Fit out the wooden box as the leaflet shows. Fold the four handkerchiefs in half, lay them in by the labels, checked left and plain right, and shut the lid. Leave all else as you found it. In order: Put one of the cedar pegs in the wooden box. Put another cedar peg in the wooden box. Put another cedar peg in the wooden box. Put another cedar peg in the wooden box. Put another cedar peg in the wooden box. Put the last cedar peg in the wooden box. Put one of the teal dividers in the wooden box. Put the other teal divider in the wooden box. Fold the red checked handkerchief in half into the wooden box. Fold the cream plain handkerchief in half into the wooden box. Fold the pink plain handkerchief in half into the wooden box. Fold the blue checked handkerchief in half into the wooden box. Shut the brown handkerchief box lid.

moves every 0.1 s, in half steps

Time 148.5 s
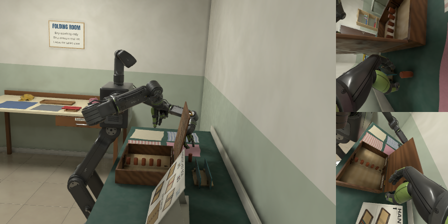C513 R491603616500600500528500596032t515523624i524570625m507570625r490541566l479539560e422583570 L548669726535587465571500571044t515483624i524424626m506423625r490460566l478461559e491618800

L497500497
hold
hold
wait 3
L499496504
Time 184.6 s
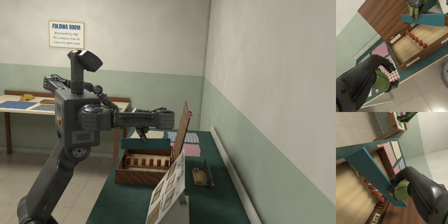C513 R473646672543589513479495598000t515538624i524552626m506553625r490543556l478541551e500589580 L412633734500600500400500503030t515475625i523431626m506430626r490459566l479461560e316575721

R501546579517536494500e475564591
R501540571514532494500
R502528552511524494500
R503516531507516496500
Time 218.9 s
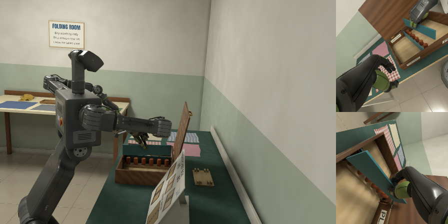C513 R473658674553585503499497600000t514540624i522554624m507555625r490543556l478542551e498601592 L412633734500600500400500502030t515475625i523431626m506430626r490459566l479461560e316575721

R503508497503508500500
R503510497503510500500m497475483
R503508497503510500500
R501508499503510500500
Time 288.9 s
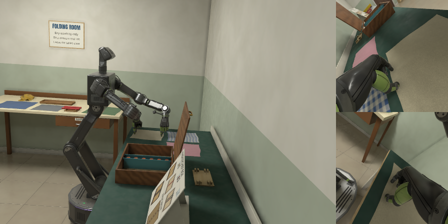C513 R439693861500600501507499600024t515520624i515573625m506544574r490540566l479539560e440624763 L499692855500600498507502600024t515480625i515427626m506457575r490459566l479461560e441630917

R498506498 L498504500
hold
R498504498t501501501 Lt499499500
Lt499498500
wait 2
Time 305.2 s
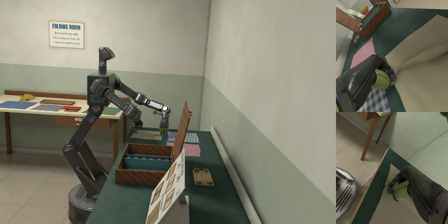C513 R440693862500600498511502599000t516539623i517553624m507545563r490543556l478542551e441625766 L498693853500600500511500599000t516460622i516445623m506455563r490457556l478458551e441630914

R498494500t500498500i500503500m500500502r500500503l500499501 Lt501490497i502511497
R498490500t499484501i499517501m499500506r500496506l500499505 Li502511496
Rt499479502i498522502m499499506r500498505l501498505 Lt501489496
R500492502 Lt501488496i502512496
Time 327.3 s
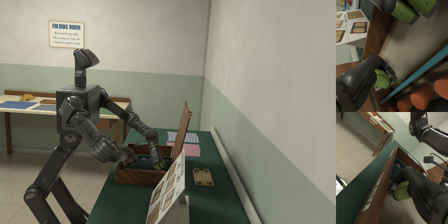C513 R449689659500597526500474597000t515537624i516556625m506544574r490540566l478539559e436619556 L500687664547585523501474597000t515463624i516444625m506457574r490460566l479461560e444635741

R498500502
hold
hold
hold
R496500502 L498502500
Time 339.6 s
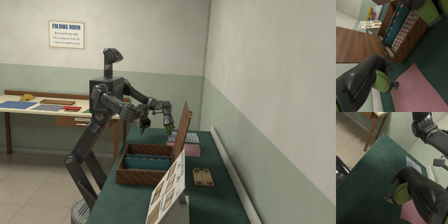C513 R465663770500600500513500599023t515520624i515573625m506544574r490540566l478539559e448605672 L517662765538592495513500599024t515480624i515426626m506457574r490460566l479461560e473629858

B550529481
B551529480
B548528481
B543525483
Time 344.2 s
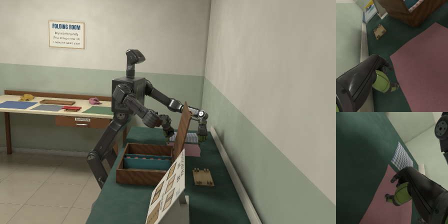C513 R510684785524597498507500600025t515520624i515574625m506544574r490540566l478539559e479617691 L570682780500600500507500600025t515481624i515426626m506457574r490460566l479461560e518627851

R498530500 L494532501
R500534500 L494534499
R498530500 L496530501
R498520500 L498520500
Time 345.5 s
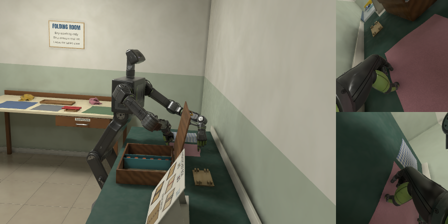C513 R511693785524597498507500600025t515519624i515574625m506544574r490540566l478539559e478622693 L570692780500600500507500600024t515481624i515426626m506457574r490460566l479461560e516630848

R500508500 L497508503
L498510502
Ri500502500
R500506498
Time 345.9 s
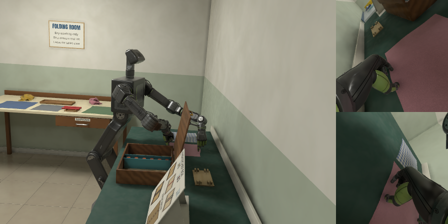C513 R511693785524597498507500600025t515519624i515573625m506544574r490540566l478539559e478622693 L570692779500600500507500600025t515481624i515427625m506457574r490460566l479461560e516630847

Rt501501500i500502501 Li499499500
Ri500502501
Li499498500
Ri500503501
Rt501505500i500496500 Lt500495500i499504500
Ri500495500 Li500504500
R500508498500500500500t500505500i500495500
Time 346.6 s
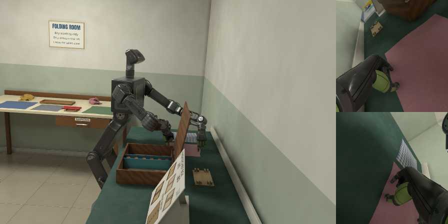C513 R511693785524597499506499600023t515520624i515572626m507544574r490540566l478539559e478622693 L570692779500600500507500600024t515481625i515427625m506457574r490460566l479461560e516630847

Rt500506500i500494500 L499508504t500499500i500505500
Ri500494500
hold
Rt500507499 Li500506500
Li500506500
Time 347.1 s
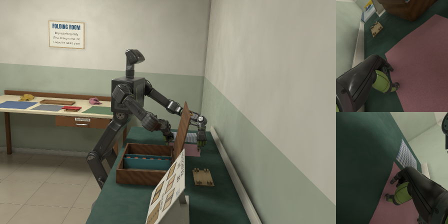C513 R511693785524597499507499600021t514521625i515570626m507544574r490540566l478539559e478622693 L570692779500600500507500600025t515482625i515428626m506457574r490460566l479461560e516630847

Lt501494499i501505499
Rt501504499i501492498 Lt501486498i501513497m501499498r500500498l500500498
Rt501511498i502484496m500500498r500500498l501500498 L497510507500500500500t502479495i503520494m501500497r500500497l501500497
R501510496500500500500t502518495i504476492m500500497r500500497 Lt502478494i503524492m500500497r500500497
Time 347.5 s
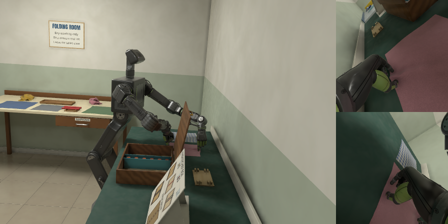C513 R511693785524597500506499600011t515528623i515564625m507544574r490540566l479539559e478622693 L570692779500600499507501600010t516472623i516438624m507457572r490460564l479461558e516631847

Rt502520494i504478492m500500497r500500497l501500497 L497508505t501482495i502517494m500500497r500500497l501499497
R498506500t502518494i502488495m500500497r500500497 L498506500t501488497i501508498m500500497r500500497
Rt503513496i501494498m500500497r500500497l501500498 Lt501489497m500500497r500500497l500500498
R500498500500500500500t503512496i501493498m500500497r500500497l500500498 L498498500t501487496i501509497m500500497r500500497l500500498
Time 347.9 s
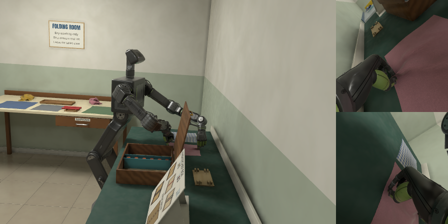C513 R511693784525597500506499600000t514538621i518548620m507544569r490540562l479539556e478622692 L570693780500600499507501600000t516463622i518449621m507457568r490460561l479460555e516631848

Rt503513496i501492497m500500497r500500497l500500498 Lt501486495i501510496m500500497l500500498
Rt503514495i502490496m500500497r500500497l500500498 Lt501485495i502511496m500500497r500499497l500499498
Rt503515495i502489495m500500497r500501497l500501498 L498500502i502512496l500499498
Rm500500497l500501498 Lt501484494i502513495m500499498
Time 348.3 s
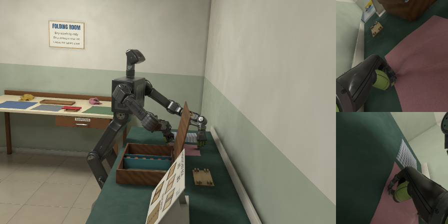C513 R511693784525597500506499600000t515539622i521547622m507544566r490540558l479540553e478622692 L570693780500600499507501600000t516463622i517449622m507457565r490459558l478460552e516631848

Ri499489495 Lt502483494i503514495r500499499l500499499
Rt500494503i494511504m500500501r500501501l500500501 Li503514494
Rt500499503i494506504m500500510r500500509l500498508 Lt501482493m500499499r499499499
Rt500501502 Lt501482493r499499499
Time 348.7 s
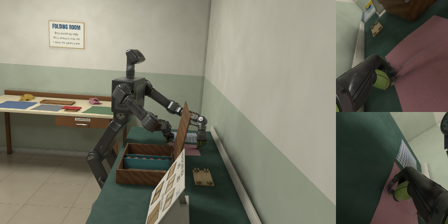C513 R511693784525597500506498600000t514538624i518551624m507543567r490541560l478540554e478622692 L570693780500600499507501600000t514462622i519449623m507455563r490458557l478459551e516631848

Rt501504501i499501502 Li501515493
Rt501505500i500497500 Lr500499499
Rt501506500i500496499
Rt501506500i500497499 Lt504482493
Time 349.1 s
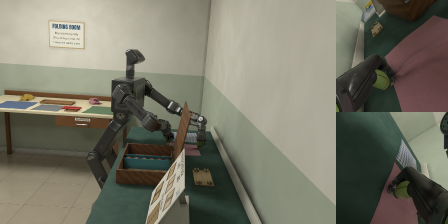C513 R511693784525597500506499600000t514540625i517551626m507544574r490540566l478539560e478622692 L570693780500600499507501600000t513462622i517449623m507455563r490457556l478458551e516631848

R500502500t501489499i498514500 Li503516492
R500498500t502478498i498520500
R500494502500500502500t503475496i499520500
R500492502501500504500t502479496
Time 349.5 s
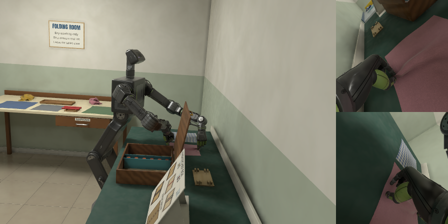C513 R511692784524597500506499600018t516523624i515569626m507544574r490540566l478539560e478621692 L570692780500600499507501600000t513462622i518449623m507455563r490457556l478459551e516631848

R500494502499500504500t500495499
R498494502499500506500t499502502
R500494502499500506500
R502494502499500506500t499503501
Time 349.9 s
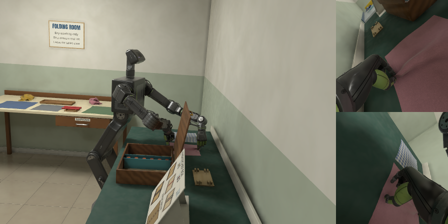C513 R511691785520598499506499600026t515518624i515573626m507544574r490540566l478539560e480619693 L570692780500600499507501600000t513462622i518449623m507455563r490457556l478459551e516631848

R500496502499500506500
R498496502499500506500
R498494502499500506500
R500494502499502506500
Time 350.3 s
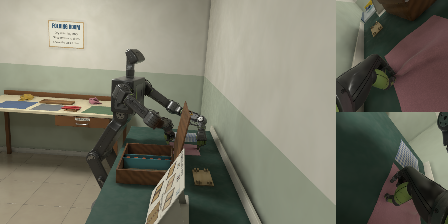C513 R511691785515599499506500600024t515520624i515573626m507544574r490540566l478539560e482618694 L570692780500600499507501600000t513462622i518449623m507455563r490457556l478459551e516631848

R500496502499502506500
R500496502499500506500
R500498502
R498506500500500502500
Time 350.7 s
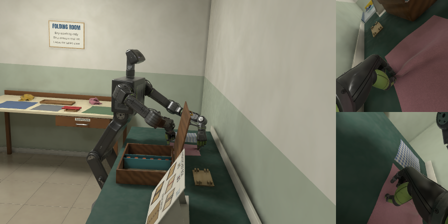C513 R512690785511599499507501600024t515520624i515573626m507544574r490540566l478539560e483617695 L570692780500600499507501600000t513462622i518449623m507455563r490457556l478459551e516631848

R498508500
hold
hold
hold
R498500500
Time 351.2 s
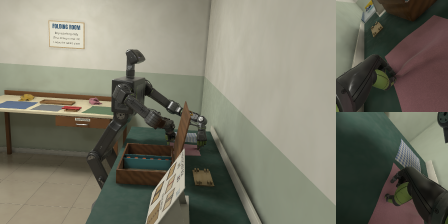C513 R512692785510599499507500600024t515520624i515573626m507544574r490540566l478539560e483617695 L570692780500600499507501600000t513462622i518449623m507455563r490457556l478459551e516631848

R498504500
R498508500
R498508500
R500506500
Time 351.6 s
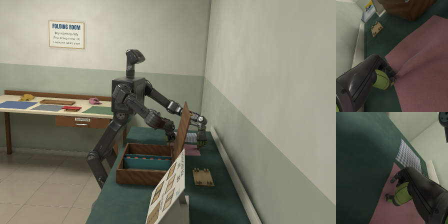C513 R512693785510599499507500600024t515520624i515573626m507544574r490540566l478539560e483618695 L570692780500600499507501600000t513462622i518449623m507455563r490457556l478459551e516631848

R500508500
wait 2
Ri499502500
Rt500501501
R500506498
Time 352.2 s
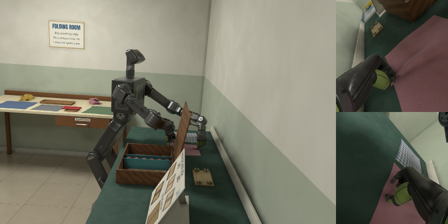C513 R512693785510599499507500600023t515520624i515572625m507544574r490540566l478539560e483618695 L570692780500600499507501600000t513462622i518449623m507455563r490457556l478459551e516631848

Ri499503500
R500506498
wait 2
R498502498 Lt504483494i502514493
R498498498i501500500 Lt503485495i501513494
R502494498t500500499i501499500 Li502512495
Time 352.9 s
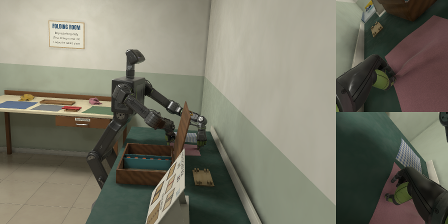C513 R512693785510599498507501600023t515521625i515575625m507544574r490540566l478539560e483618695 L570692780500600499507501600000t513462623i517449623m507455563r490457556l478459551e516631848

R505490497t500499499 Lt504486496i502512495
R506492499i500499500 Lt504487496
R502498500t500499500 Li502512495
hold
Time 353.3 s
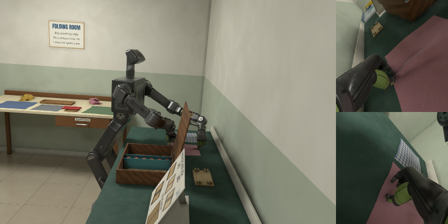C513 R513692785510599499507500600024t515520624i515574625m507544574r490540566l478539560e483617695 L570692780500600499507501600000t513462623i517449624m507455563r490457556l478459551e516631848

hold
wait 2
R498502500
R500508500
R500512500 Li501511496
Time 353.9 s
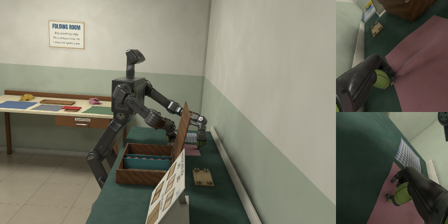C513 R513693785510599499507501600024t515520624i515574625m507544574r490540566l478539560e483618695 L570692780500600499507501600000t514462623i518449624m507455563r490457556l478459551e516631848

R498508500
Rt500502500i500499500
R498506500t501507499i501495499m500500499r500500499l501501499 Li501511495
R498504500t501511498i501490498m500500497r500500497l501500497
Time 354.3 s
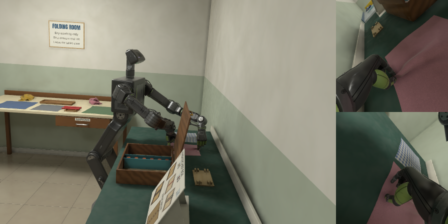C513 R513693785511599499507500600023t515520624i515572625m507544573r490541566l479539559e483618695 L570692780500600499507501600000t513463623i517449624m507455563r490457556l478459551e516631848

Rt501513498i501488498l501500497
Rt501513498m500500497r500500497l501500497
Rt500496501i499509502m499500502r500500502l500500502
Rt500492501l500500502
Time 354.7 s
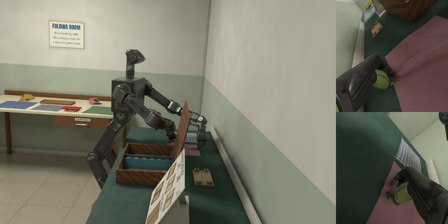C513 R513693784510599499507501600014t515526623i516565624m506544572r491540564l479539558e483618696 L570692780500600499507501600000t513462623i517449624m507455563r490457556l478459551e516631848

Rt500491502
Rt500492501i499509501m500500502l500500501
Rt501493501i499509501
hold
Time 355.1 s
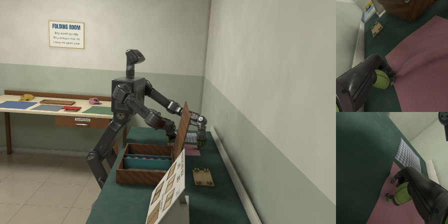C513 R513693785511599499507500600022t515521624i515572625m506544575r490540566l479539559e483618696 L570692780500600499507501600000t513462623i517449624m507455563r490457556l478459551e516631848

Rt501494501i499506501
Rt500501501i499501501
Rt500504500i499497500
R498504498t500506500i500495500
Rt500507500i500494500
hold
Rt501508499i501493499
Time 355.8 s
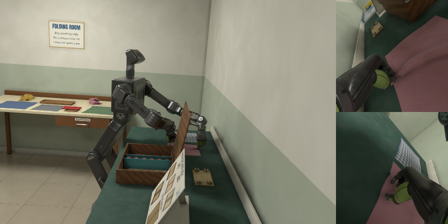C513 R513693785510599499507500600020t514522625i515570626m506544575r490540566l479539559e483618695 L570692780500600499507501600000t513462623i517449624m507455563r490457556l478459551e516631848

Rt501509499i501492499
R498504500
Rt500504499i500496500
Ri500497500
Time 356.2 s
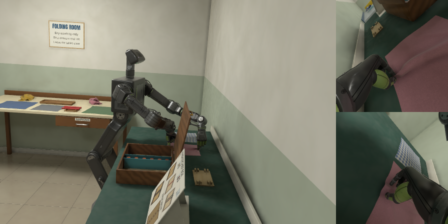C513 R513693784510599498507501600014t515524625i516562625m506544575r490540566l479539559e483618695 L570692780500600499507501600000t513462623i517449624m507455563r490457556l478459551e516631848

Ri500496500
Ri500496500
Ri500496500
Ri500495500
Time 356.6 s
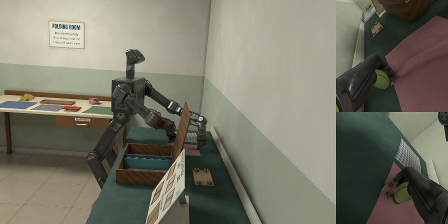C513 R513693785511599499507500600010t515527624i516559626m506544575r490540566l479539559e483618696 L570692780500600499507501600000t513462623i517449624m507455563r490457556l478459551e516631848

hold
R498506498i501494500
Ri501493500
R497506497i501493499
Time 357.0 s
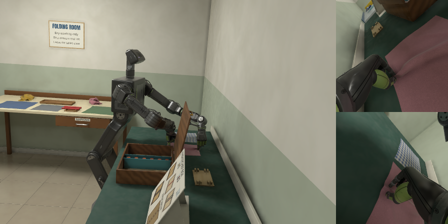C513 R513693785511599500507500600008t515527624i516556627m506544575r490540566l479539559e483618696 L570692780500600499507501600000t513462623i517449624m507455563r490457556l478459551e516631848

Ri501492498
Rt500504499m500500499
Rt501509499i501493498m500500498r500500498l500501498
Rt502512498i502491497m500500497r500500497l501500497
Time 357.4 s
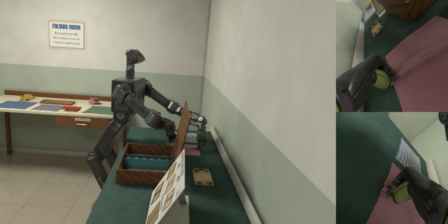C513 R513693784510599499507501600000t515530624i518546624m506544573r490540565l479539558e483618696 L570692780500600499507501600000t513462623i517449624m507455563r490457556l478459551e516631848

Rt501511498i501491497m500500497l501500497
Rt501512497i501492496m500500497r500500497l501500497
Rm500500497r499500497
Rm500500497l500500498
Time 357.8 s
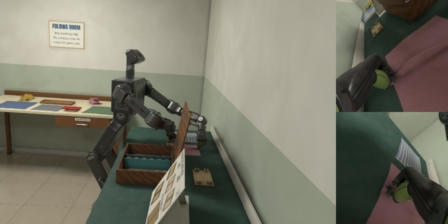C513 R513693784510599498507501600000t515532624i518545623m506544569r490540561l479539555e483618695 L570692780500600499507501600000t513462623i517449624m507455563r490457556l478459551e516631848

Rm500500497r500500497l500500498
Rm500500497l500500498
Rm500500497r500501497l500501498
Rm500500497
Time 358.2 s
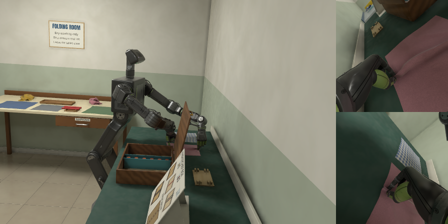C513 R513693784510599498507501600000t515532624i518546623m506544566r490541558l479540552e483618695 L570692780500600499507501600000t513462623i517449624m507455563r490457556l478459551e516631848

Rm500500497l500501499
Rm500501498r500501499l500501499
hold
Rt502512497i502491496r500501499l500501499
R497502503t502516495i503487494r499501499 L498500502
R497500503t502517495 L498498502
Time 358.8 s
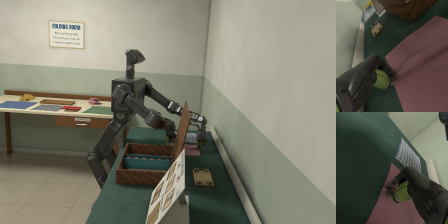C513 R513693784510599498507501600000t515532624i519545623m506545563r490542556l478541551e483618695 L570692780500600499507501600000t513462623i517449624m507455563r490457556l478459551e516631848

R497496503 L498496502
R498492502r500501500 L498492502
R498486502 L498484502
R496480501t502515496i502488495 L497478503
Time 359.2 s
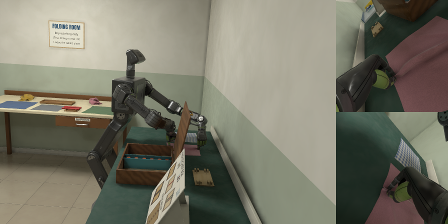C513 R513692785510599499507501600000t514532624i518545624m506545563r490543556l478542551e483617695 L570691780500600500507500600000t513462623i517449624m507455563r490457556l478459551e516630849

R494474501t501510498i501493497m500500499 L494472501
R492466502t501508498i501495498m501500500 L492466500
R492454500t501509498i501494498m500500501l501500501 L490452500500500498500
R487444499500498502500r500500501 L486442501499500496500
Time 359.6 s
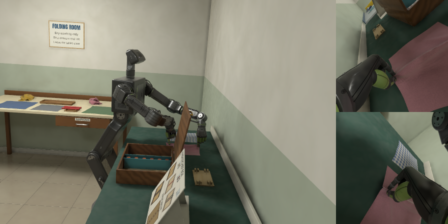C513 R512685785510599499507500600000t514533624i518546624m507545563r490543556l478542551e483614693 L569684780501600499507501600000t513462623i517449624m507455563r490457556l478459551e517629853

R486440501 L484438504500498492500
R484438502500498502500 L484438504500498490500
R484438502500498502500 L482438502499498488500
R484440502501498504500 L482438502499498488500
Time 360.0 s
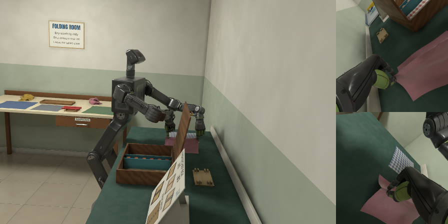C513 R509672785509600500505500600000t514532625i518545624m506545564r490543557l479542552e483608691 L566671780508600499506501600000t513462623i517449624m507455563r490457556l478459551e517627860

R484440500499498506500e507462496 L480440504501498485500
R485440499499496506500e507458494 L480440504500496484500
R486438501 L480440504500496482500
R484438502501498504500 L480440504500498482500e504478526
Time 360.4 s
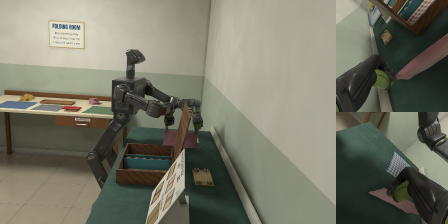C513 R507659785506600500503500600000t514532625i518545624m506545564r490543557l479542552e484600689 L563658781520598499503500600000t513462623i517449624m507455563r490457556l478459551e517624867

R482440500501498504500 L480440504500498484500
R484440500501496504500 L480440502498498484500
R484440502501496506500 L482438502498498482500
R484440502499496506500 L482440504500496482500
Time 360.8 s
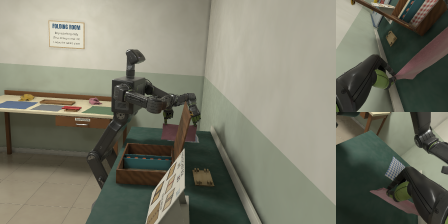C513 R503646785502600501501499600000t514532625i518545624m506545564r490543557l479542552e484593688 L560645782533594499502500600000t513462623i517449624m507455563r490457556l478459551e518620872

R486452501 L484450504501496485500
R490464500500498502500 L488464503500498492500
R494480499 L492480502501500496500
hold
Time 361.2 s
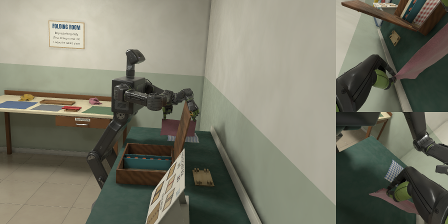C513 R501638785501600501500499600000t514532625i518545624m506545564r490543557l479542552e484590688 L558637783540591500500500600000t513462623i517449624m507455563r490457556l478459551e519617873

hold
hold
hold
hold
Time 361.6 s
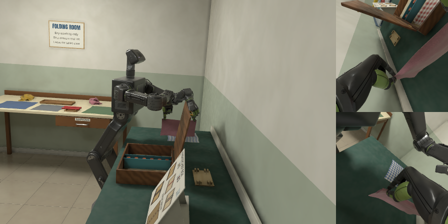C513 R501638785500600501500499600000t514532625i518545624m506545564r490543557l479542552e484590688 L558637782540591500500500600000t513462623i517449624m507455563r490457556l478459551e519617873

hold
hold
hold
hold
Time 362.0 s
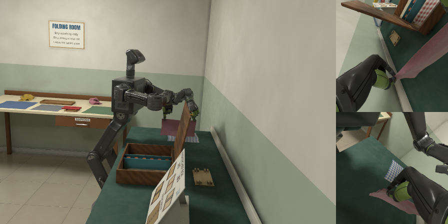C513 R501638785500600501500499600000t514532625i518545624m506545564r490543557l479542552e484590688 L558637782540591500500500600000t513462623i517449624m507455563r490457556l478459551e519617873

hold
hold
hold
hold
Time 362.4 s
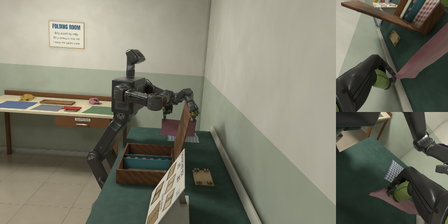C513 R501638785500600501500499600000t514532625i518545624m506545564r490543557l479542552e484590688 L558637782540591500500500600000t513462623i517449624m507455563r490457556l478459551e519617873

hold
B494498500
B482495500
B468491500
